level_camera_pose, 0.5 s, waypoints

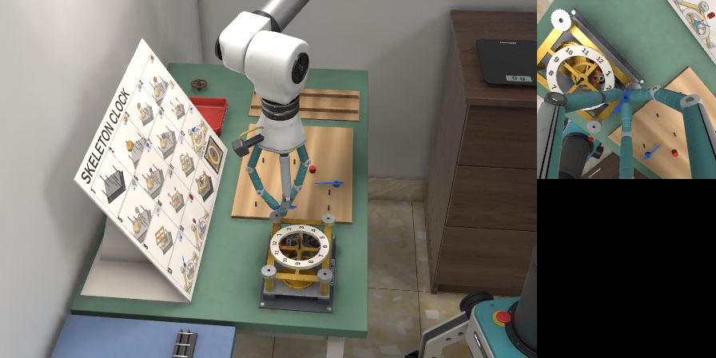R 6 847 928, 0 100 0, -16 0 99, 8, tips 0 -12 199, 9 6 198, -8 5 198. Base. Camera 946, -1 65 76, 100 2 0
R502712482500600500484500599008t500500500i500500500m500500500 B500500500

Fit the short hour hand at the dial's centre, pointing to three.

R507710470500600500408500538000t500508497i492492496m508495496
